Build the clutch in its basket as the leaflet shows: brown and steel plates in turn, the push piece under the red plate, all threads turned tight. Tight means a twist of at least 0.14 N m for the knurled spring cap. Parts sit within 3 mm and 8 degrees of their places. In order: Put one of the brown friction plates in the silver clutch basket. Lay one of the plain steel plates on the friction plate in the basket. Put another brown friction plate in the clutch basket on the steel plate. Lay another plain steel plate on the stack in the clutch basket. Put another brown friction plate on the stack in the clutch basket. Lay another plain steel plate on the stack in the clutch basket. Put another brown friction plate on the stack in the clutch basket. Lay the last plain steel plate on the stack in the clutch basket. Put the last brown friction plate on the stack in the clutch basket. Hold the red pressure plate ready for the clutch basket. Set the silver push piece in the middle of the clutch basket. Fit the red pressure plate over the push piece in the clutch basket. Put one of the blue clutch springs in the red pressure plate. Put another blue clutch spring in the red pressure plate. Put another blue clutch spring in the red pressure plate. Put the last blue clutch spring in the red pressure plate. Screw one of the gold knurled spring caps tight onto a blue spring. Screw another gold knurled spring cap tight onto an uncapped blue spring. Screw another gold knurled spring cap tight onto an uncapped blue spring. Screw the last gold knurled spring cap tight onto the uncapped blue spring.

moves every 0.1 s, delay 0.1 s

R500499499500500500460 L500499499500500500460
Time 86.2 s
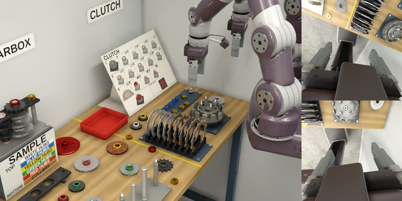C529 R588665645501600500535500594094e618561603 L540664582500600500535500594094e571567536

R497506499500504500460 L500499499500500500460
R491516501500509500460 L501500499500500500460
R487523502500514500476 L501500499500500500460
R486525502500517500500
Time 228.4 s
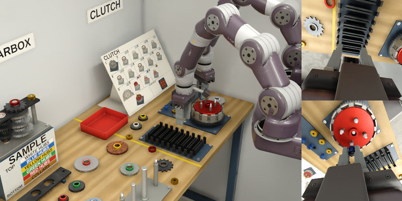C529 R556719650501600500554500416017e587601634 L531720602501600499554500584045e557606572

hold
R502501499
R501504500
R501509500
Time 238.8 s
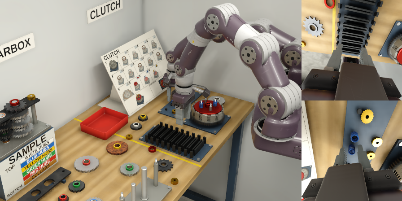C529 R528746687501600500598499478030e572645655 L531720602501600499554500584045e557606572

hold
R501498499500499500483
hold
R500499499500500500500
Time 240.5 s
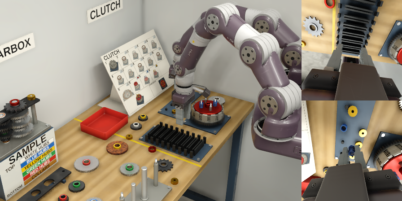C529 R536730681500600501598500481017e577625651 L531720602501600499554500584045e557606572

R537474470499497499500
R538477469500497499500
R537482470500497499500
R533488473499497499500
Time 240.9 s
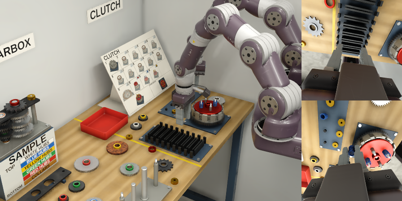C529 R551720669500600501599500485017e586607644 L531720602501600499554500584045e557606572

R526498479
R519506485
R511507492
hold
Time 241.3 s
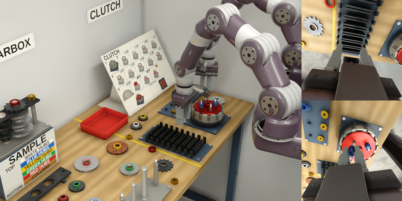C529 R562718660500600500599500488017e591601640 L531720602501600499554500584045e557606572

R501499498
hold
hold
hold
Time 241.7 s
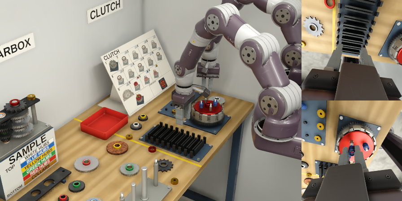C529 R562719659501600500599499488017e591601640 L531720602501600499554500584045e557606572

R501501499
R501504499
R501509499501500500500
R500513499
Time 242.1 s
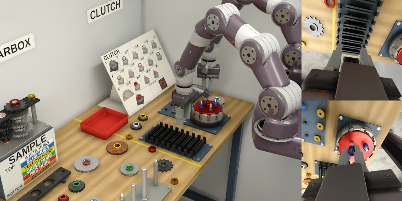C529 R563720659501600500599499488017e591602640 L531720602501600499554500584045e557606572

R500515499
R501514499500500500500
R501512499
R501508499500500500510
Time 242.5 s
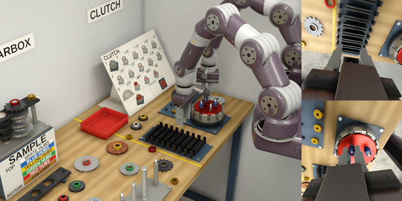C529 R563726659501600500599499487017e588606641 L531720602501600499554500584045e557606572

R501504499
hold
hold
hold
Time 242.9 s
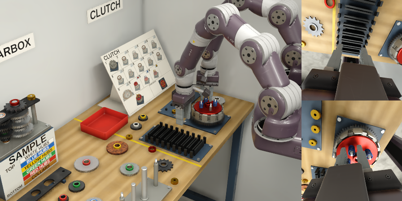C529 R563729659501600500599499487027e587608642 L531720602501600499554500584045e557606572

R500489499
R499479501500500500503
R494477507
R487482515500501500500
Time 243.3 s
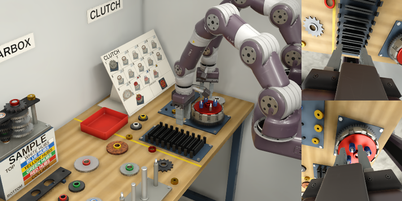C529 R562723660501600500599499487030e588605641 L531720602501600499554500584045e557606572

R478493524500502500500
R472503531500503500500
R470512534500503500500
R470516534501503500500
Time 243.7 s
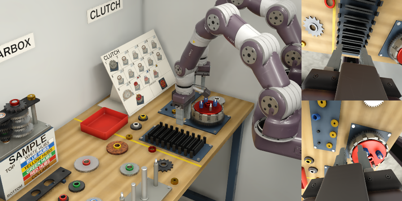C529 R552722671501600500599499484030e586608645 L531720602501600499554500584045e557606572

R471519533501503501500
R473520532501503501500
R475521530500503501500
R477521526
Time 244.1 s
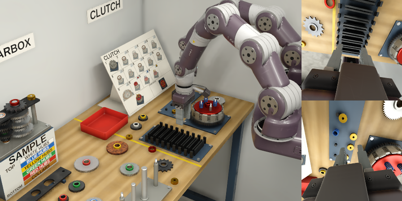C529 R541730685502600500598498480030e580622653 L531720602501600499554500584045e557606572

R481521520501501501500
R487519515
R494511507
R498503502
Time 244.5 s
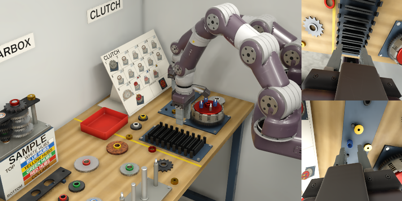C529 R534738694502600499598498479030e576638658 L531720602501600499554500584045e557606572

R500499499
hold
R501501498
R500509499
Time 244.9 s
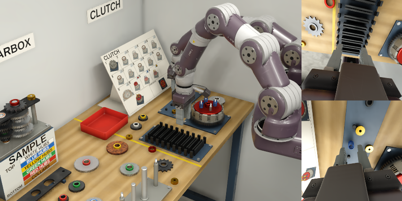C529 R533739694501600500598499479030e576640658 L531720602501600499554500584045e557606572

R499516500500501500500
R500517500
R500513499
R501507498
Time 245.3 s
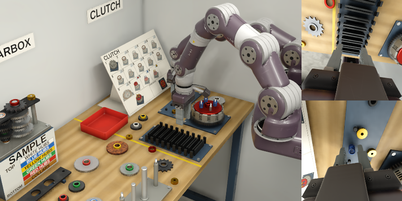C529 R533745694501600500598499478030e575645659 L531720602501600499554500584045e557606572

R501501498
hold
R501498499500500500483
hold
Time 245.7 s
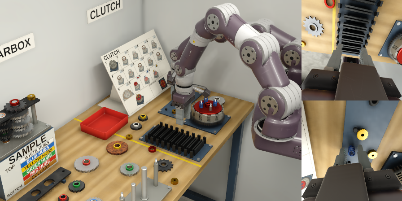C529 R533746694501600500598499478030e575647659 L531720602501600499554500584045e557606572

hold
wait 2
R500499498501500500494
hold
hold
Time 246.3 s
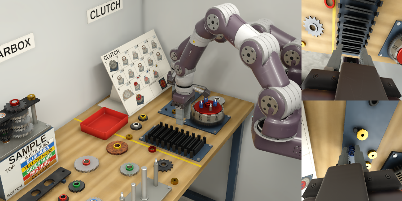C529 R533746694501600500598499478017e575647659 L531720602501600499554500584045e557606572

R501499499
R501498499
R501492499
R501484498
R504473493
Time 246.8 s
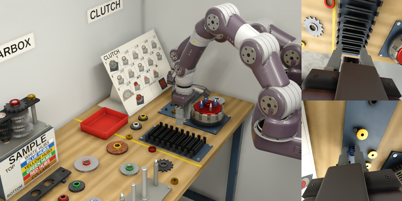C529 R533746694501600500598499478017e575646659 L531720602501600499554500584045e557606572

R509466486500499500500
R515462476499498500500
R522464467499498499500
R526467460499497499500
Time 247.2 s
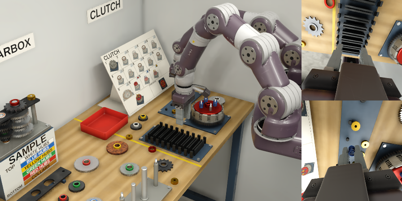C529 R536733689500600501598500479017e577630656 L531720602501600499554500584045e557606572

R528472457499497499500
R530477455499497499500
R531480454499497499500
R532483453
